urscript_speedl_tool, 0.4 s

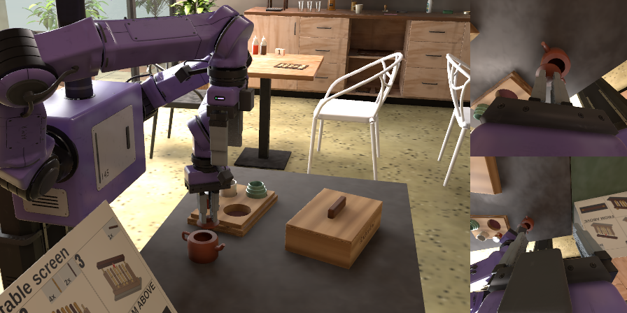R -12 330 906, 0 100 0, -25 0 -97, 94. L -59 557 1079, 0 100 1, -95 1 -31, 15. Base. Camera 657, 0 36 93, 100 -1 0

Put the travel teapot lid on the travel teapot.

speedl(in_tool([0.000, 0.000, 0.000, 0.00, 0.00, 0.00]), a=5) # right
rq_move(0) # right
speedl(in_tool([0.007, 0.013, 0.026, 0.00, 0.00, 0.00]), a=5) # left
rq_move(255) # left
set_base([0.000, 0.000, 0.000])
